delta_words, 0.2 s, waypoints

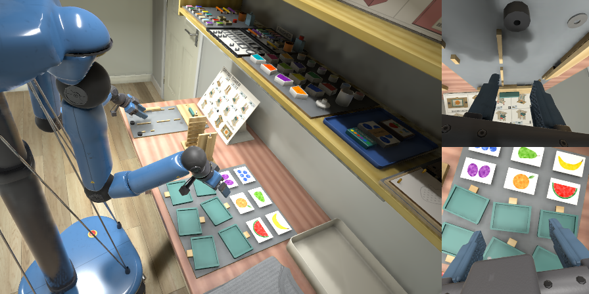R 106 744 665, 41 85 33, 76 -12 -64, 94. L -275 883 1255, 61 68 40, -38 -19 90, 45. Base. Camera 954, 11 64 76, 99 -17 0

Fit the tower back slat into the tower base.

R up 1 L left 26 away 31 tipnear 9 ccw 1 tipright 3 B500500500
